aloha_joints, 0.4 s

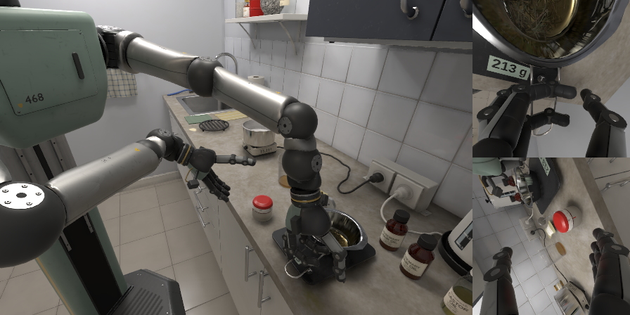R joints 65 9 -104 109 5 -80 -81, 509 166 132, 80 33 -50, -53 -1 -85, 126, tips 0 -75 145, 23 74 147, 0 74 147, -23 74 147. L joints 80 -1 -92 29 -62 0 -83, 749 15 60, 26 -20 -95, 88 -36 31, 101, tips 0 59 145, 23 20 112, 0 -60 146, -23 20 112. Torso joints 859. Camera 715 -355 512, -32 81 -48, 93 37 -1
[1.402, -0.025, -1.611, 0.513, -1.073, -0.008, -1.447, 0.80, 0.000, 0.059, 0.145, 0.023, 0.020, 0.112, 0.000, -0.060, 0.146, -0.023, 0.020, 0.112, 1.130, 0.157, -1.823, 1.900, 0.084, -1.394, -1.407, 1.00, 0.000, -0.075, 0.145, 0.023, 0.074, 0.147, 0.000, 0.074, 0.147, -0.023, 0.074, 0.147, 0.859]

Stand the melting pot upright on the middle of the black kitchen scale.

[1.447, 0.128, -1.530, 0.813, -1.161, -0.102, -1.329, 0.74, 0.000, 0.057, 0.145, 0.023, 0.020, 0.112, 0.000, -0.055, 0.147, -0.023, 0.020, 0.112, 1.130, 0.157, -1.823, 1.901, 0.085, -1.394, -1.406, 1.00, 0.000, -0.075, 0.145, 0.023, 0.074, 0.147, 0.000, 0.074, 0.147, -0.023, 0.074, 0.147, 0.859]
